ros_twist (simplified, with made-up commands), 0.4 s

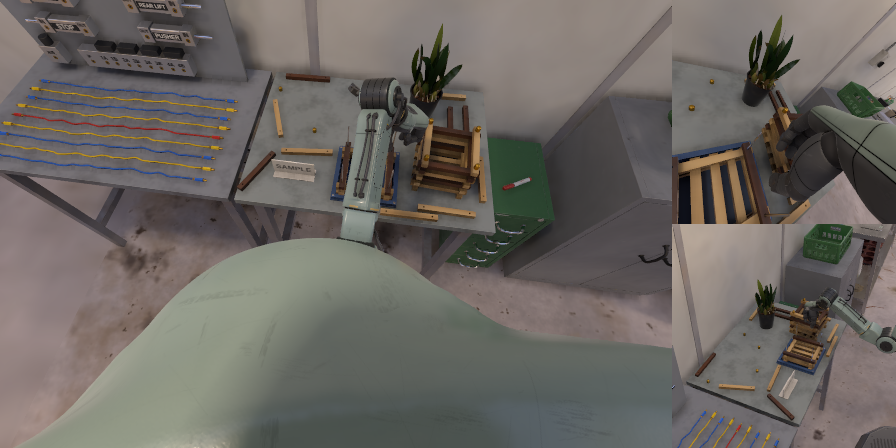R 638 -294 194, 0 3 -100, 39 -92 -3, 36, tips 19 28 148, 31 84 149, 8 84 150, -14 48 79. Base. Camera 92 -12 878, 43 -8 -90, -19 -98 0

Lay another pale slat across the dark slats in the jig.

twist: {linear: {x: -0.131, y: -0.021, z: -0.021}, angular: {x: -0.04, y: -0.01, z: 0.97}}
gripper: {position: 0.036}
thumb: {thumb_x: 0.000, thumb_y: 0.000, thumb_z: 0.000}
index: {index_x: 0.000, index_y: 0.000, index_z: 0.000}
middle: {middle_x: 0.000, middle_y: 0.000, middle_z: 0.000}
ring: {ring_x: 0.000, ring_y: 0.000, ring_z: 0.000}
cmd_vel: {linear: {x: 0.000, y: 0.000}, angular: {z: 0.000}}
